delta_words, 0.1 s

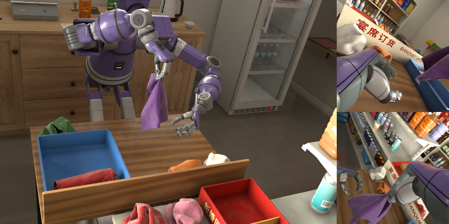R 61 574 1203, 0 100 0, 88 0 -47, 0, tips 12 41 125, 18 51 126, 4 46 125, -13 47 122. L 167 831 1259, -88 31 -37, -38 0 92, 35, tips 15 -22 124, 21 -72 125, 4 -72 125, -13 -73 122. Base. Camera 927, 8 52 85, 99 -16 0

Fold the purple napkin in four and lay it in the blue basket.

R right 0t505523491i501485494m501495497r500501500 L left 4 up 7 near 1 cw 2 open 1t500500500 B500500500
